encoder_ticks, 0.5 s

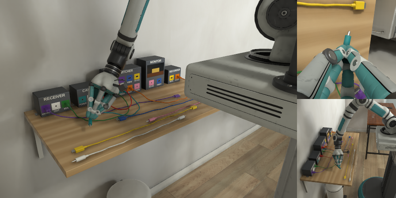R joints -17 46 109 65 41 -78, 503 290 993, -11 59 -80, 81 52 28, 0, tips 0 -9 150, 6 -3 150, 9 5 151, 0 5 149, -5 -2 150. Torso joints 862. Base. Camera -161 588 1336, 71 -59 -38, -63 -77 1
1860,2574,3285,2791,2518,1160,0,0,-9,150,6,-3,150,9,5,151,0,5,149,-5,-2,150,862,0,0,2048

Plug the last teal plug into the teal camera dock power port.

1834,2570,3228,2591,2499,1079,80,0,37,106,-50,16,82,-31,-43,81,31,-42,83,50,17,83,862,0,0,2048
